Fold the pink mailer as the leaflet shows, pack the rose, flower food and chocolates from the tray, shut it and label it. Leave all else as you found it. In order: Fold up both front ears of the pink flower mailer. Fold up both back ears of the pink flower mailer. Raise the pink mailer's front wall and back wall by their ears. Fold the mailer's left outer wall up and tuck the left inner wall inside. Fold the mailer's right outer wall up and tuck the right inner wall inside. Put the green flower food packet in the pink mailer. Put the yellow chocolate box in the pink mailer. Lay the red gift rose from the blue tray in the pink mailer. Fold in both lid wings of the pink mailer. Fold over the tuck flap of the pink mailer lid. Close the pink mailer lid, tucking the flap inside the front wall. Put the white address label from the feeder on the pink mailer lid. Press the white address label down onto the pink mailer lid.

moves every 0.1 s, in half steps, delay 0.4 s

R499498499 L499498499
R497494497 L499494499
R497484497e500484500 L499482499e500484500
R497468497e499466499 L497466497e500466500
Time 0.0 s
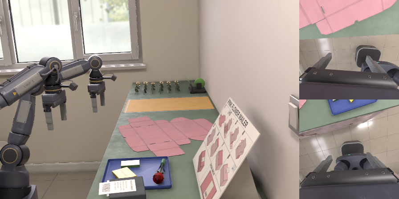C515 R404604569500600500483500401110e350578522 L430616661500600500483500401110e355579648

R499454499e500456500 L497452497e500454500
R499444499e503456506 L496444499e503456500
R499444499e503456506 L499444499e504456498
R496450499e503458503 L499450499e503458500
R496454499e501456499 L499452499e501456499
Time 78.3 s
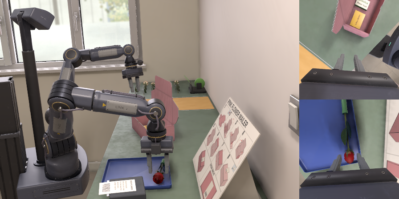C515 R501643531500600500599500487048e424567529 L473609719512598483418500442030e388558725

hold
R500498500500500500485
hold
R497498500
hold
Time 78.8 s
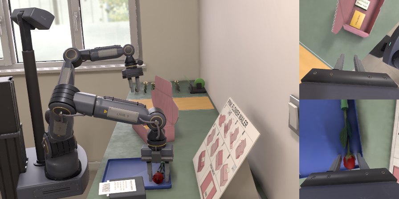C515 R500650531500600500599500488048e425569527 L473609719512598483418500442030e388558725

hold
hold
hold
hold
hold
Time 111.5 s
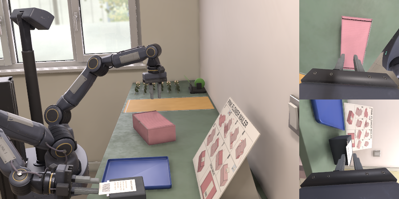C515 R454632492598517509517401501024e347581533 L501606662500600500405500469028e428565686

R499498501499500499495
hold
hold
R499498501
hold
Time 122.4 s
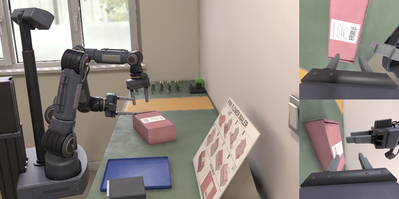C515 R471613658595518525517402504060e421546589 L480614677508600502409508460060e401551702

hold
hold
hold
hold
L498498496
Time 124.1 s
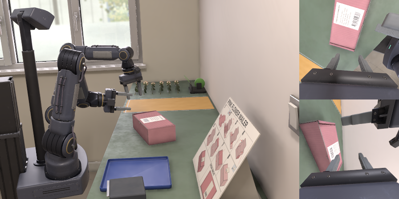C515 R471608658595518525517402504060e419545585 L473609688513599504412514454060e390549706

hold
hold
hold
hold
hold
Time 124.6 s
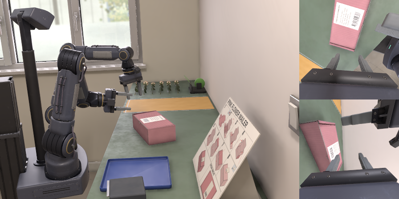C515 R471608658595518525517402504060e419545585 L473609688513599504412514454060e390549706

done
